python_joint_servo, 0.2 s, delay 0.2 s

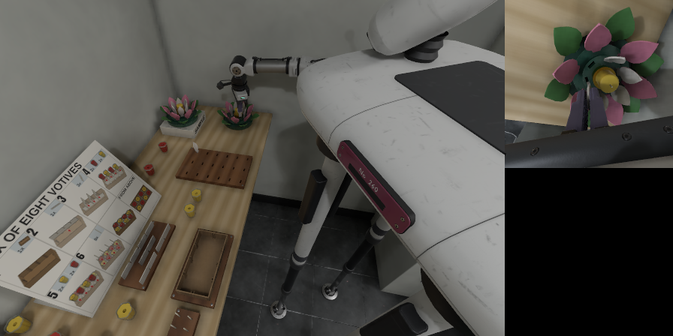R joints 25 101 -97 84 95 -81 -30, 823 170 101, 13 -1 -99, 99 0 13, 5. Torso joints 656. Base. Camera -153 407 768, 65 -20 -74, -30 -95 0
arm.servo_j([0.432, 1.760, -1.686, 1.474, 1.654, -1.414, -0.529])
arm.gripper.move(0.005)
torso.move(0.656)
base.move(0.000, 0.000, 0.000)

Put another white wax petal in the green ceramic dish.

arm.servo_j([0.429, 1.752, -1.690, 1.476, 1.646, -1.409, -0.522])
arm.gripper.move(0.000)
